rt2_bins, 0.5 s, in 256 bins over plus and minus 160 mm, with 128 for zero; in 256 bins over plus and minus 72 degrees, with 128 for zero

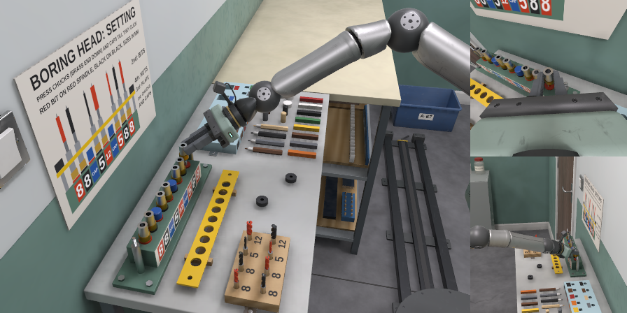R 836 71 938, 77 44 -47, 50 -87 0, 19. Base. Camera 527 861 1515, 19 -79 -59, -97 -22 -2

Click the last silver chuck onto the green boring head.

0 127 128 120 130 129 128 255 128 128 128
